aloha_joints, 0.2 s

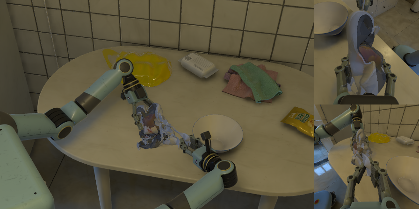R joints 58 -6 45 71 -86 98, 657 47 134, 3 97 -24, 100 -3 -1, 2. L joints 53 16 66 58 -107 -75, 625 217 96, 7 -69 -72, -100 -10 0, 69. Torso joints 321. Camera 15 -733 1234, 41 61 -68, 83 -55 1
[0.918, 0.271, 1.145, 1.017, -1.869, -1.302, 0.67, 1.005, -0.112, 0.785, 1.247, -1.494, 1.716, 0.02, 0.321]

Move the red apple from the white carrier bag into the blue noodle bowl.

[0.918, 0.272, 1.146, 1.018, -1.869, -1.301, 0.59, 1.005, -0.108, 0.785, 1.250, -1.497, 1.715, 0.05, 0.321]
